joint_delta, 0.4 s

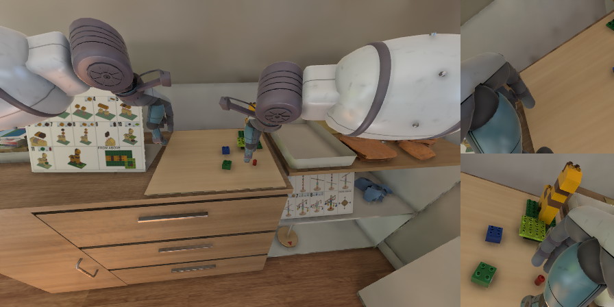R joints 142 34 -97 122 64 -77 96, 682 41 950, 1 15 -99, 100 -2 0, 45, tips 22 25 153, 29 90 155, 6 91 154. L joints 140 72 -86 130 69 -88 72, 645 304 1002, 0 -2 -100, -97 -26 0, 40, tips 22 -16 145, 22 -100 147, 9 -54 93. Torso joints 283. Base. Camera 262 18 1247, 79 16 -59, 20 -98 0

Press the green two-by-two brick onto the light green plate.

R472434496467467525538501t500500500m500500500 L525580524528539477431501t500500501i500499501m500500500 B500500500
